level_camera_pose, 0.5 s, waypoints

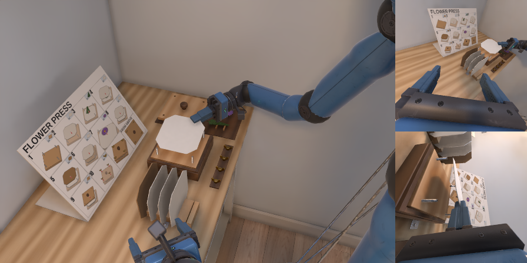R -12 832 925, -84 13 -52, -6 -99 -16, 0. L -88 684 397, -39 50 77, 89 0 45, 94. Base. Camera 1757, 0 69 72, 100 0 0
R497708481416513448494401484000 L478671349461550577589500545094 B500500500

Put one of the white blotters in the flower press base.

R497717481416514448494402484000
